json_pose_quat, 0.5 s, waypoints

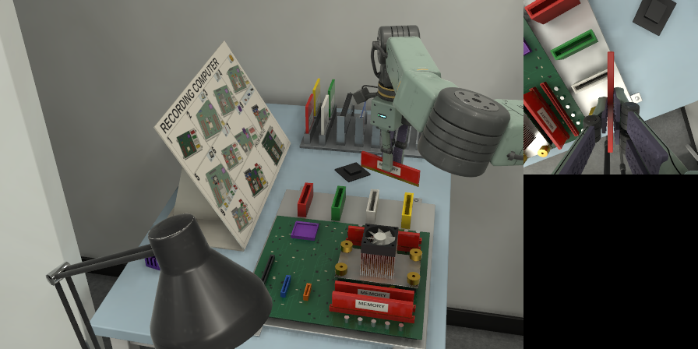R 577 -97 121, 1 0 -100, -42 -91 0, 6. Base. Camera 509 1024 809, 24 -81 -54, -97 -25 -5
{"arm": {"position": [0.577, -0.097, 0.121], "rotation": [0.001, 0.976, -0.216, 0.004], "gripper": 0.006}, "base": [0.000, 0.000, 0.000]}

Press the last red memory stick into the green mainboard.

{"arm": {"position": [0.573, 0.002, 0.089], "rotation": [-0.001, 0.999, -0.042, 0.005], "gripper": 0.000}}
